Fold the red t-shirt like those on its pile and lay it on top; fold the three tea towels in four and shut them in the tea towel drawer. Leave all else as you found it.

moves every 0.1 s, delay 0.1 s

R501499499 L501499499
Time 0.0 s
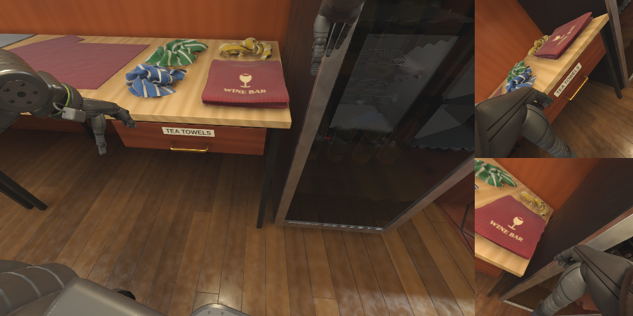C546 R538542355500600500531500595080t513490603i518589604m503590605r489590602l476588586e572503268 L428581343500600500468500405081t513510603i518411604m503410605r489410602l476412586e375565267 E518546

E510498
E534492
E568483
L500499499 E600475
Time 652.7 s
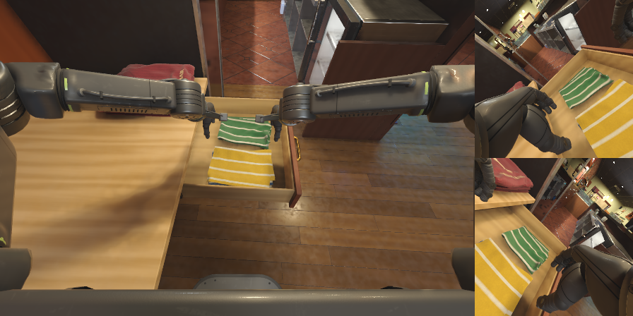C555 R528618357500600500502500600053t513506605i518572606m503572605r490573603l477575592e591546302 L476617360500600500490500400053t513493605i518427605m503428605r489427602l476426592e411547305 E500554

hold
hold
R501499499501499500500l500501500 L499499498
R504499499502498501500t500502500i500499500m500498500r500498500l500498500 L498498497t500501500m500499500
R508500498503496501500t500508500i500497500l500498500 L496498496
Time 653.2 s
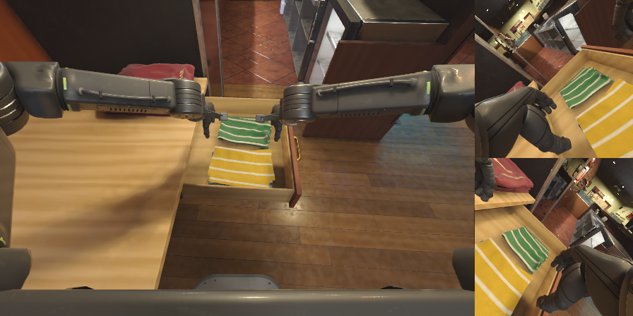C555 R528617357500600500502500600053t513506605i518572606m503572605r490573603l477575592e591545302 L476617360500600500490500400053t513493605i518427605m503428605r489427602l476426592e410546305 E500554

R512500497504495502500t500502500i500499500 L494497495
R517500496505493503500t500505500i500498500m500498500r500497500l499499499 L491496494
R521501495507491504500t501517497i499491499m500494499r500495500l499497499 L489495493r500499500l501499500
R526502495509489505500t500503500i500496500m500495500l499501499 L486494491500501500500
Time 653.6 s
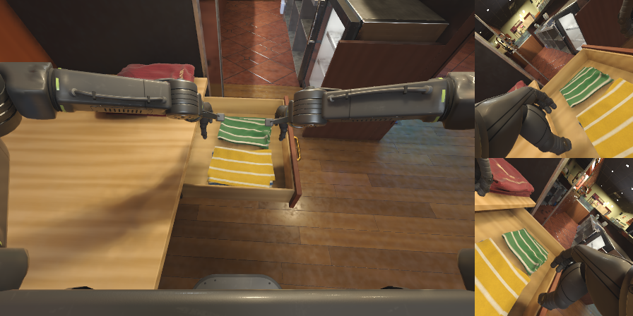C555 R532617357497600505496495600045t513512605i518570606m503570605r490570603l478569593e596546299 L474616359500600500490500400054t513494605i518427605m503427605r489427602l476426592e409546304 E500554

R530504494510487505500t500501500i500495500m500495500r500495500l499499498 L484494489i500499500
R533505493511485506500t500497501i500497500m500496501r500495500e537513464 L482493488
R534507493512484507500t500508499i500495499m500499500r500494500l500494499e536513461 L480492488t500501500m500499500
R533508493513483507500t502523494i500488498m500495499r500495500l500493500 L479492488500501500500
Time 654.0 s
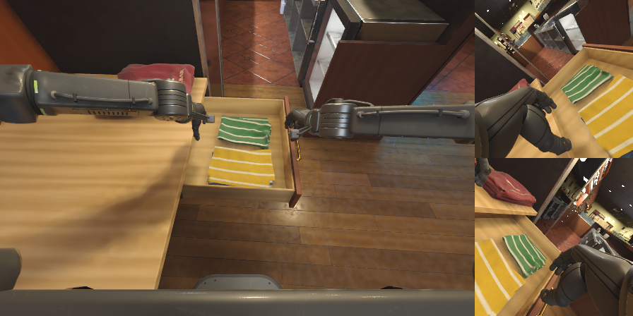C555 R541619356490598515482484597033t513517604i518563605m503563605r490563603l477567592e607550289 L469615356500600500489500401055t513494605i518427605m503427605r489427602l477425592e403546300 E500554

R532510493513483507500t500502500i500496500m500495500r500496500l500496500 L479492487r500499500l500499500
R531511493513483507500t499498501i500498500r500494500l500494500 L479492487500501500500
R529512493513483507500t499495503i500498501m500496501r500494500l500495500 L479492487i500499500
R528516492513483507500m500495500r500495499l500495500 L479492487
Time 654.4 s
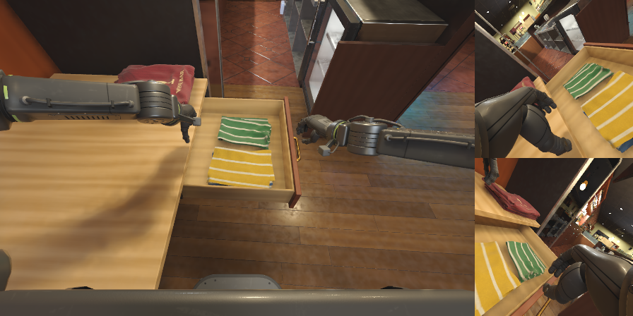C555 R551623354478594526466468589020t513525604i518556605m503559605r490557603l477560592e617556277 L462613352500600500488500401056t513495605i518427605m503426605r489426602l477424591e397545296 E500554

R527520492512483506500t500503501i500497501m500494500r500495499l500495500 L479492486500501500500t500501500m500499500
R527526491511484506500t500504500i500496500m500494500l500495500 L479492487
R527530492511484506500t501511497i500494499m500497499r500495500l500494500 L479492487r500499500
R526534492511485506500t500502500i500497500m500498500r500499500l500499500 L479492487500501500500e484497480
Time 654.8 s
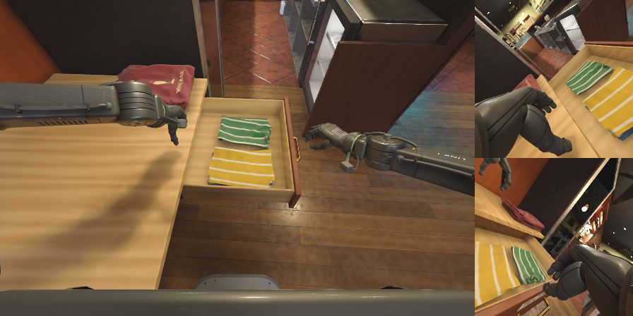C555 R558629353466588533453454576011t513528605i518552606m503552606r490551602l477553592e621567267 L456611348500600500487500401057t513495605i518426605m503426605r489426602l477424591e390544289 E500554

R524537492512485506500t500503499i500498499m500498499r500496500l500495500 L479492487i500499500l500499500
R519538493512485507500t501513495i499493497m500495498r500496500 L479492487500501500500
R514539494512486507500t500502500i500496500m500496500 L479492487t500501500
R507541496511487506500t499499502i500499501m500497501r500495500l500495500 L479492487500501500500l500499500
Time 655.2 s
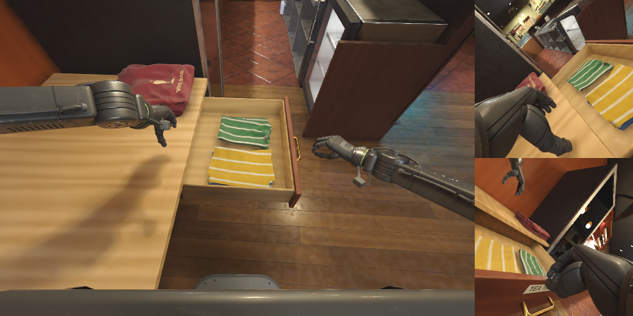C555 R565640351454581536445442560000t513537602i517546604m503548604r490546602l477548592e620581261 L449607345500600500487500401058t513496605i518425605m503426605r489425602l477424591e385543283 E500554

R501543497510489505500t499497502i500498501m500497501 L479492487m500499500r500499500
R496544498509490504500t500502501i500496500m500496500 L480492487
R493544499507491504500t500504500i500496500m500497500 L480493488
R491540500506492503500t502518492i500491496m500496498 L482494489500501500500
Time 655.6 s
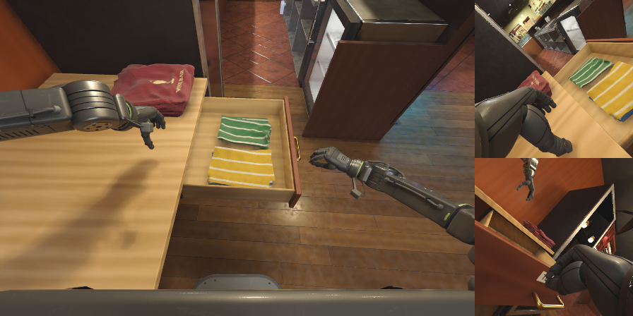C555 R566653351445574538442433546000t512535605i517544605m503544605r490542602l477544592e612593264 L443605341500600500486500401059t512496605i518425605m503425605r489424602l477424591e380544275 E500554

R490535500505493503500t505533480i499482490m501491495 L484494490
R488527500504495502500t504529484i498484492m501492496 L487495492
R487520500503496501500t503516492i499489495m500495498 L490496493
R488513500t502506497i500495498m500497499 L493497495
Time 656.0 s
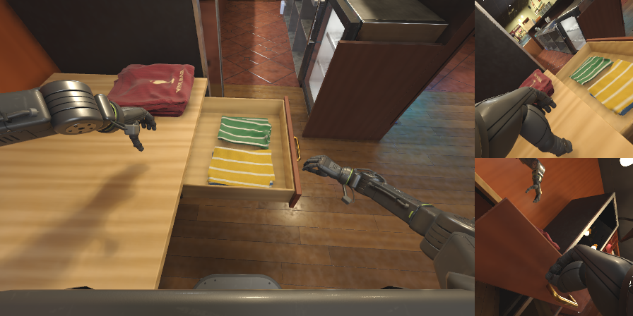C555 R562664351439570538441428538000t512543602i519543605m504543605r490542602l477544592e602603271 L438603338500600501485501401059t512496605i518425605m503425605r489424602l477424591e376546268 E500554

R490509500t500497500i499499500m500499500 L495497496
R493505499i499499500m500499500
hold
hold
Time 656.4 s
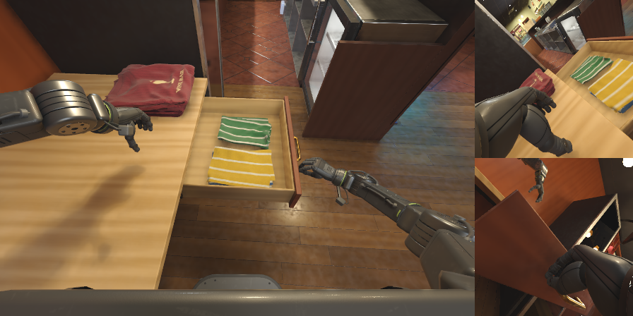C555 R559667351439569538441428536000t512538603i519544606m503543605r490542602l477544592e597606273 L436603337500600500485500401059t512496605i518425605m503425605r489424602l477424591e375547266 E500554

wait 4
R499499500
R497499500
R494499500
R492499499
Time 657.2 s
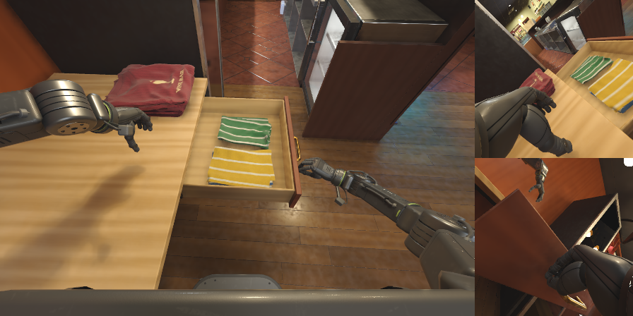C555 R559667351439569538441428536000t512538603i519544606m503542605r490542602l477544592e597606273 L436603337500600500485500401059t512496605i518425605m503425605r489424602l477424591e375547266 E500554

R490499499
R488499499
R486499500
R483499500
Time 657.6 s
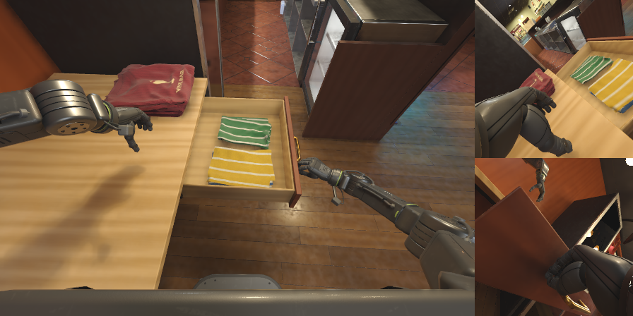C555 R556667351439570538441428536000t511538603i519542605m503542605r490542602l477544592e597606273 L436603337500600500485500401059t512496605i518425605m503425605r489424602l477424591e375547266 E500554

R479500500500500500500
R474501500
R469501500i501506503
R465501500t502504499
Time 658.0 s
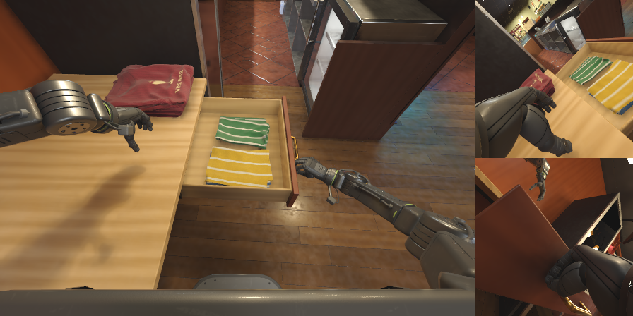C555 R551667352439570538441428537000t510535603i518537603m503542605r490542602l477544592e596606272 L436603337500600500485500401059t512496605i518425605m503425605r489424602l477424591e374547266 E500554

R463501500
R462501500i502508502
R461501500t502504498
R460501500t501504498
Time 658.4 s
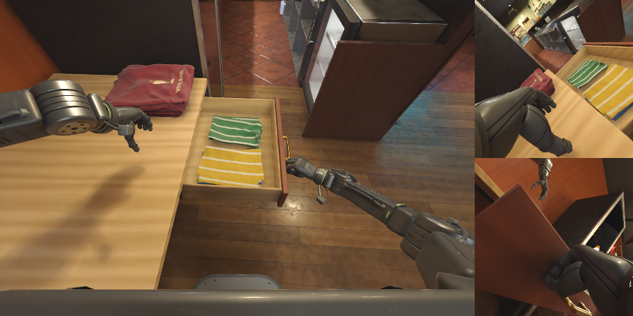C555 R542667352439570538441428537000t509534604i518536603m503541605r490542602l477544592e595608272 L436603337500600500485500401059t512496605i518425605m503425605r489424602l477424591e374547266 E500554

R460501500i502508503
R459501500
R460501500t501503499
R459501500i503509504
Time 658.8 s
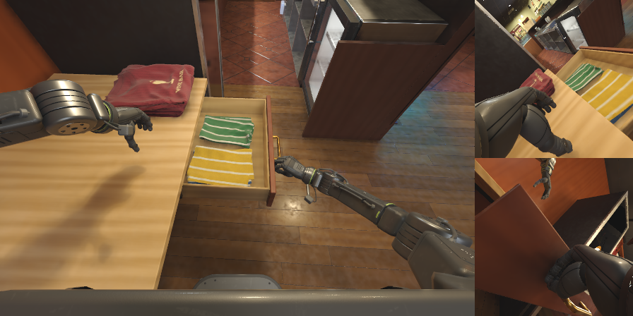C555 R532667353439570538441428537000t509534603i518536602m503541605r490542602l477544592e592610273 L436603337500600500485500401059t512496605i518425605m503425605r489424602l477424591e374547266 E500554

R460501500
R460501500
R459501500
R459501500500500500500t500503499
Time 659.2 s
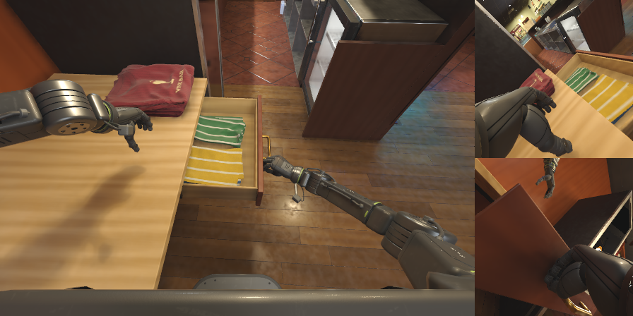C555 R522667354439570538441428537000t509534603i518536602m503541605r490542602l477544592e588612275 L436603337500600500485500401059t512496605i518425605m503425605r489424602l477424591e374547266 E500554

R459501500
R460501500
R460501500t500502499
R460501500
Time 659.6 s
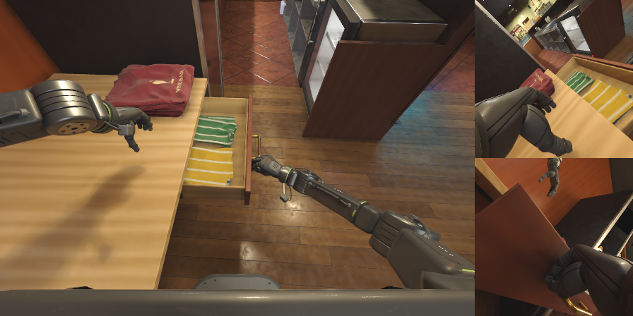C555 R512667354439570538441428537000t509534603i518536602m503541605r490542602l477544592e583614276 L436603337500600500485500401059t512496605i518425605m503425605r489424602l477424591e374547266 E500554

R460501500i503510504
R460501500
R460501500
R460501500
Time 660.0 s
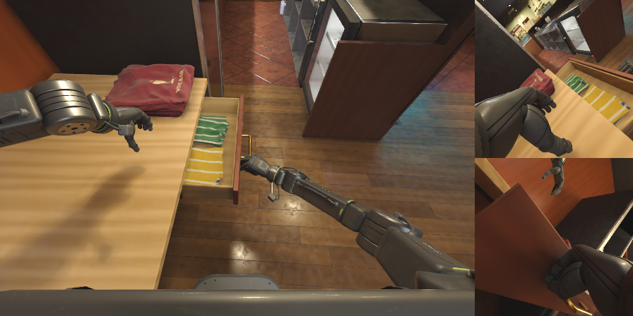C555 R502667355439570538441428537000t509534603i518536602m503541605r490542602l477544592e577616278 L436603337500600500485500401059t512496605i518425605m503425605r489424602l477424591e374547266 E500554

R460501500
R460501500499500500500
R460501500
R461501500i504511504
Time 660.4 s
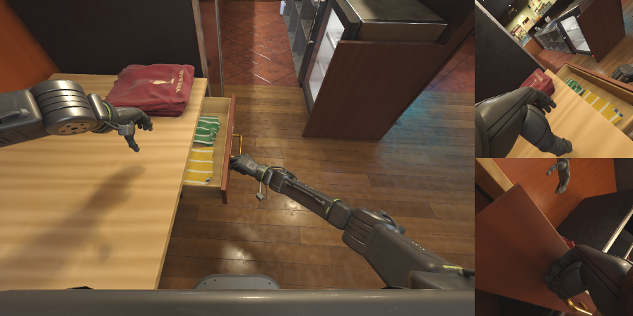C555 R492667356439570538441428537000t509534603i518536602m503541604r490542602l477544592e571617280 L436603337500600500485500401059t512496605i518425605m503425605r489424602l477424591e374547266 E500554

R462501500
R463501499
R465501499m500502501
R468500499
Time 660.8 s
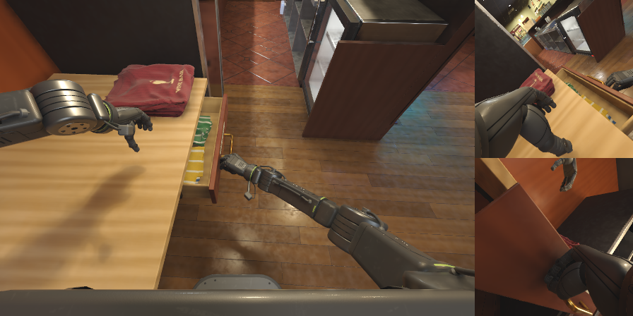C555 R482667356439570538441429538000t509534603i518536602m503541604r490542602l477544592e563618281 L436603337500600500485500401059t512496605i518425605m503425605r489424602l477424591e374547266 E500554

R470500499t499502499
R472500499
R475500499
R477500498
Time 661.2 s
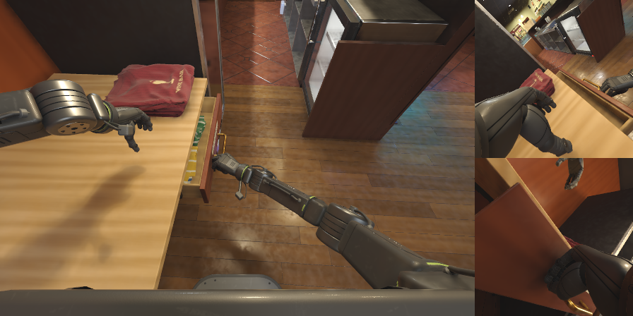C555 R475667356440570538441429538000t509534602i518536602m503541605r490542602l477544592e557618282 L436603337500600500485500401059t512496605i518425605m503425605r489424602l477424591e374547266 E500554

R480500498
R482500498
R484500498
R487500498
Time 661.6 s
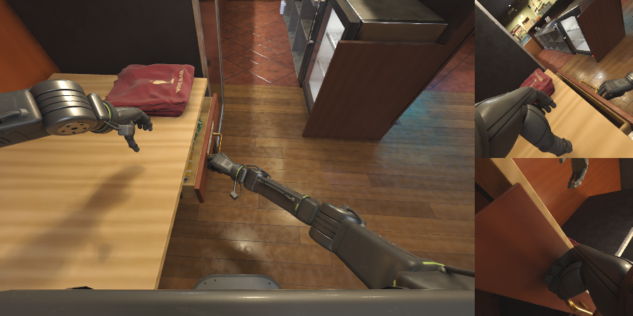C555 R471667357440570538441429538000t509534602i518536602m503541605r490542602l477544592e553618283 L436603337500600500485500401059t512496605i518425605m503425605r489424602l477424591e374547266 E500554

R489500498
L499500499
hold
hold
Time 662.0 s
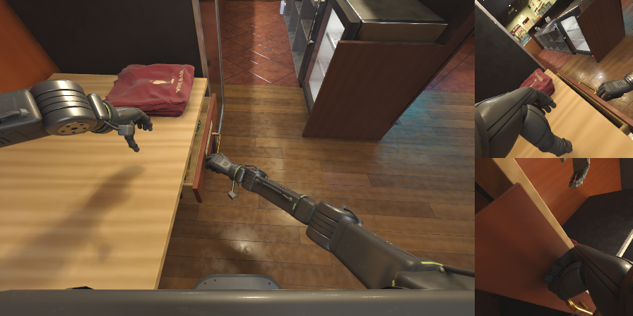C555 R469667357440570538441429538000t509534602i518536602m503541605r490542602l477544592e551618283 L436603337500600500485500401059t512496605i518425605m503425605r489424602l477424591e374547266 E500554

hold
Re495497504
Re497493509
Re499490513
R493500497e499488515
